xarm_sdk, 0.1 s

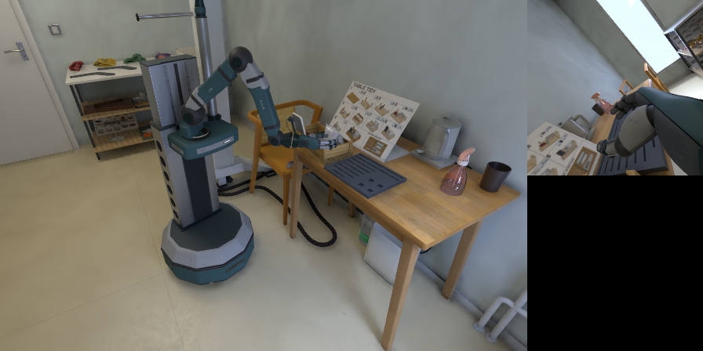R 554 379 898, 32 95 -6, 95 -32 0, 53, tips 15 13 124, 23 81 126, 7 81 125. Base. Camera 1221 -589 1475, -63 54 -56, 66 75 -2
arm.set_servo_cartesian([554.1, 379.5, 898.2, -175.5, -86.5, 66.9])
arm.set_gripper_position(474)
arm.move_thumb(15.2, 12.7, 124.4)
arm.move_index(23.4, 81.3, 125.5)
arm.move_middle(6.5, 81.1, 125.2)
base.move(0.0, 0.0, 0.0)

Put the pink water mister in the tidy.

arm.set_servo_cartesian([554.6, 379.5, 897.7, -174.9, -86.5, 66.2])
arm.move_thumb(15.4, 12.7, 124.9)
arm.move_index(23.4, 80.9, 125.5)
arm.move_middle(6.5, 81.2, 125.5)
base.move(63.4, 0.1, 0.1)
